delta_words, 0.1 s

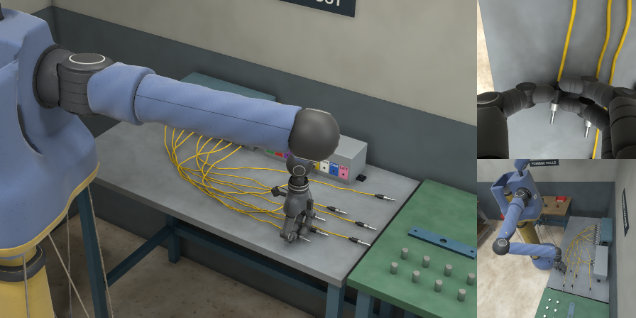R 169 1409 1731, 0 100 -1, 55 1 83, 4, tips 0 -14 157, 15 13 159, -15 14 159. Base. Camera 1414, 0 55 84, 100 0 0

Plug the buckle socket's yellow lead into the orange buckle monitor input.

R right 1 up 26 away 4 tipnear 1 ccw 1 close 4t500515490i500487493m500486492 B500500500
